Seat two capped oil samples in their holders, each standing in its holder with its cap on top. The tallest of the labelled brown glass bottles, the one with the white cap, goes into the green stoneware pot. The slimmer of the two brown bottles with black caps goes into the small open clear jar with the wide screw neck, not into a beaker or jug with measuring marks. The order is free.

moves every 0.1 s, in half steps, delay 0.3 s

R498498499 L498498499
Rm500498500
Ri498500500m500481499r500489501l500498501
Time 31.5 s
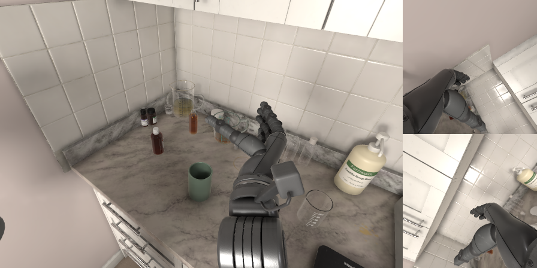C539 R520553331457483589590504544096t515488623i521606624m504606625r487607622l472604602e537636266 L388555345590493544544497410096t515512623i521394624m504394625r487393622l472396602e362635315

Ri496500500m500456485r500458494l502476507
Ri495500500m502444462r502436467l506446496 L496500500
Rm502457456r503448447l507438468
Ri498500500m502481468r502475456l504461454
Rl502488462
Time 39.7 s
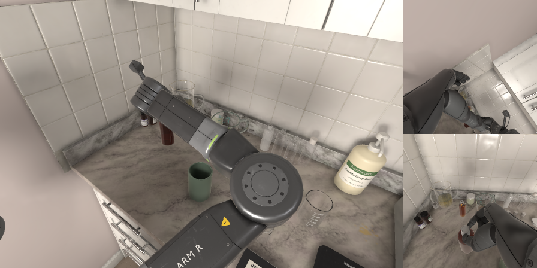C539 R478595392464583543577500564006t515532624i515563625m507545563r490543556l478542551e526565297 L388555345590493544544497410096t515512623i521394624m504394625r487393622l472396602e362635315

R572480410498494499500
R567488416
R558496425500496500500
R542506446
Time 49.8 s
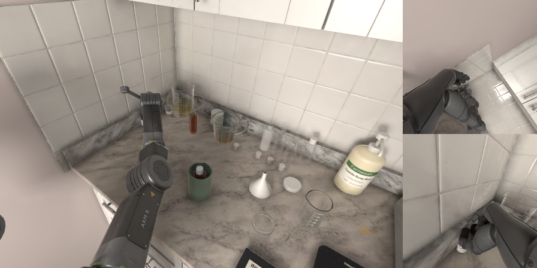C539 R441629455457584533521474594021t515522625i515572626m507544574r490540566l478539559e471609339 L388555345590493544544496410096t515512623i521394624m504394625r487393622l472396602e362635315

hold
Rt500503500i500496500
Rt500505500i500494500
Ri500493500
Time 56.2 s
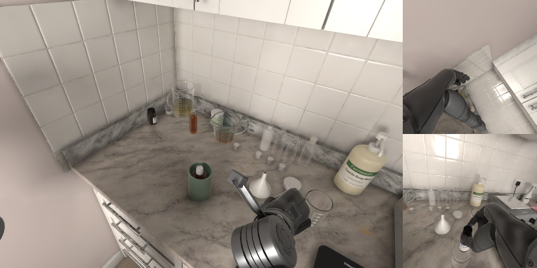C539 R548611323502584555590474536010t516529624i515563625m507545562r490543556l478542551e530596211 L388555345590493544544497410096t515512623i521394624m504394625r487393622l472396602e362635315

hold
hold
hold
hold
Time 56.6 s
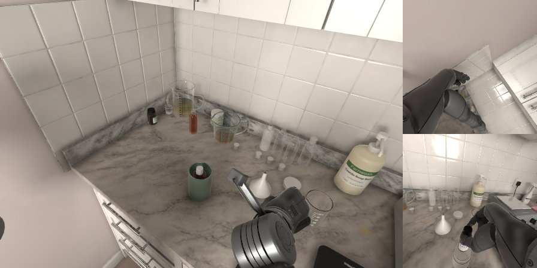C539 R548611324502584555590474536010t516529624i515563625m507545562r490543556l478542551e531596212 L388555345590493544544497410096t515512623i521394624m504394625r487393622l472396602e362635315

R497500501
R496512500e500510500
R496526500e498514495
R497544501e496516494
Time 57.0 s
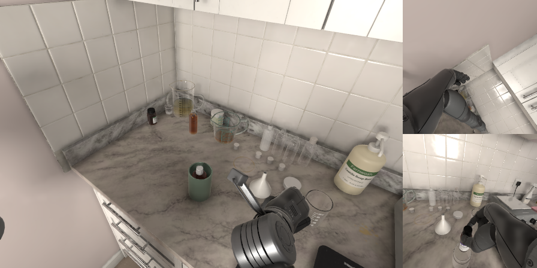C539 R548611324502584555590474536010t516529624i515563625m507545562r490543556l478542551e531596212 L388555345590493544544497410096t515512623i521394624m504394625r487393622l472396602e362635315

R497556501t500512497e495518496
R496560500
R497556501
R497546501
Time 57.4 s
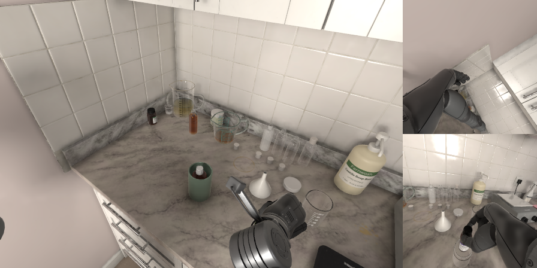C539 R548618324502584555590474536010t516529624i515563625m507545562r490543556l478542551e531598211 L388555344590493544544497410096t515512623i521394624m504394625r487393622l472396602e362635315

R497536501
R497522501
R497512501
hold
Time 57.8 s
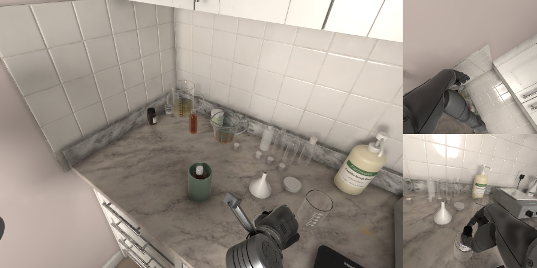C539 R548629324502584555590474536010t515529624i515563625m507545562r490543556l478542551e530601210 L388555345590493544544497410096t515512623i521394624m504394625r487393622l472396602e362635315

hold
hold
hold
Rt501506499i501494499
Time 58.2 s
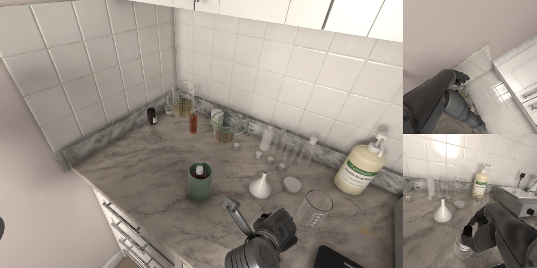C539 R548631324502583555590474536010t515529624i515563625m507545562r490543556l478542551e530602210 L388555344590493544544497410096t515512623i521394624m504394625r487393622l472396602e362635315

Rt499500500i500499500
Rt500499500i500501500
R497502501t500498500i500501500
Rt500498500i500502500
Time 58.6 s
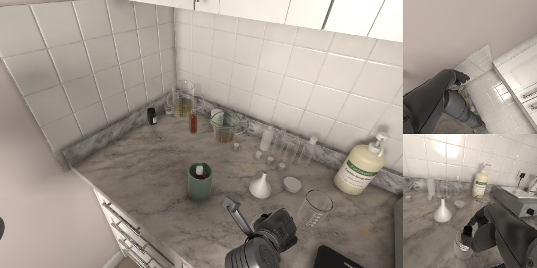C539 R548631324502584555590474536010t515529624i515564626m507545562r490543556l478542551e530602210 L388555344590493544544497410096t515512623i521394624m504394625r487393622l472396602e362635315

Rt500497500i500502500
Rt500493500i500507499m500499504r500498504l500498503
Rt500492500m500498507l500499503
Rt500493500i500504500m500498508r500498507l501498506
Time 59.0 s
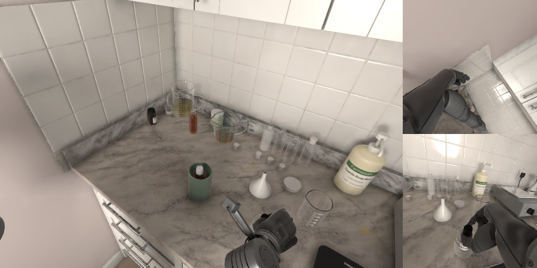C539 R548632324502584555590474536013t515527624i515566626m507545562r490543556l478542551e530602210 L388555345590493544544497410096t515512623i521394624m504394625r487393622l472396602e362635315

Rt499494500m500499507r500500504l501499503
R496488498m499501505r500500503
R494468495r500500502l500500502
R492448488t500495500i500506500r500500502
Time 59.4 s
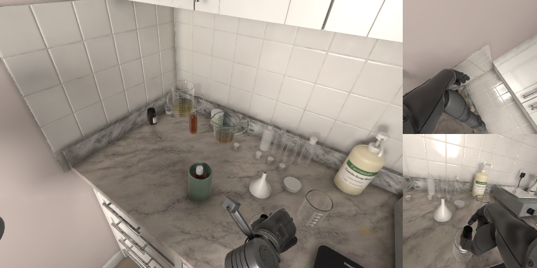C539 R548632324502584555590474536022t516521624i515572625m507543570r490541561l478540555e530602210 L388555344590493544544497410096t515512623i521394624m504394625r487393622l472396602e362635315

R491432481t500492500i500511500m500500501r500500502
R488420477i500511500r500500502l501500502
R483408475e491496485
R478408475r500499501e504526502
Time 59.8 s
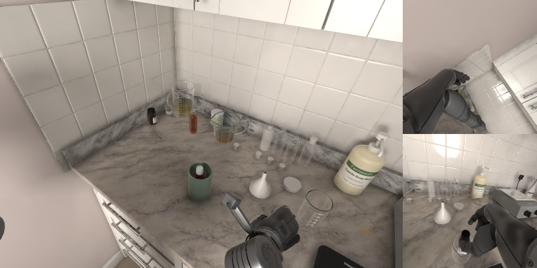C539 R547625322502584555590474536029t515516624i515575626m506544573r490541564l478540558e529600208 L388555345590493544544497410096t515512623i521394624m504394625r487393622l472396602e362635315

R477416479e516544518
R479434484e522540530
R483452490e520528524
R489468495e512510517
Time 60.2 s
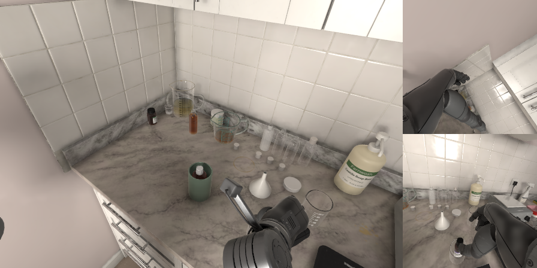C539 R544607317502584555590474536039t515510624i515584626m506544574r490540566l479540559e527599206 L388555344590493544544497410096t515512623i521394624m504394625r487393622l472396602e362635315

hold
hold
hold
hold
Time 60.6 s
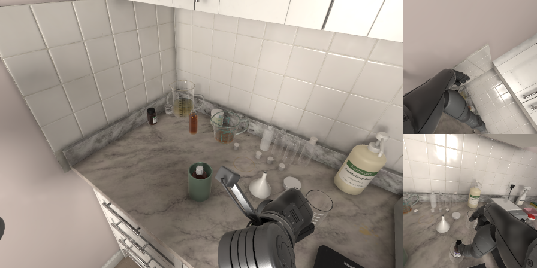C539 R541599314502584555590474536039t515509624i515584626m506544574r490540566l479540559e531604211 L388555345590493544544497410096t515512623i521394624m504394625r487393622l472396602e362635315

hold
hold
hold
hold
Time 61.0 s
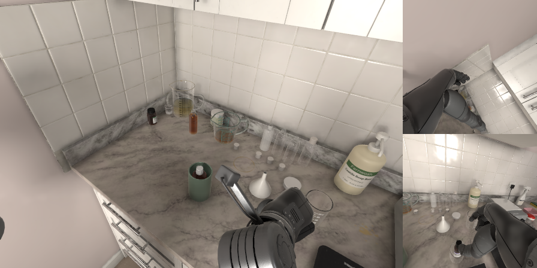C539 R541599314502584555590474536039t515509624i515584626m506544574r490540566l479540559e531604211 L388555344590493544544497410096t515512623i521394624m504394625r487393622l472396602e362635315

hold
hold
hold
hold
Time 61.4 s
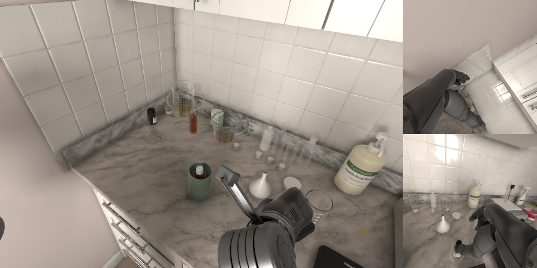C539 R541599314502584555590474536039t515509624i515584626m506544574r490540566l479540559e531604211 L388555344590493544544497410096t515512623i521394624m504394625r487393622l472396602e362635315

done
